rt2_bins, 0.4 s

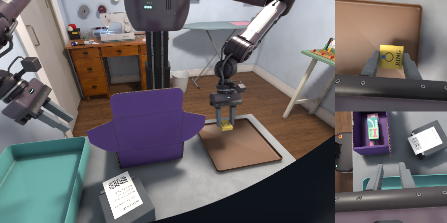R 625 -270 1060, -7 57 -82, 99 12 0, 30. L 499 244 917, 41 4 -91, 11 -99 0, 43. Base. Camera 1003 -33 1371, -79 8 -60, 9 100 1

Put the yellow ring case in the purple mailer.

0 128 127 128 128 128 128 185 130 57 153 128 128 126 181 128 128 128
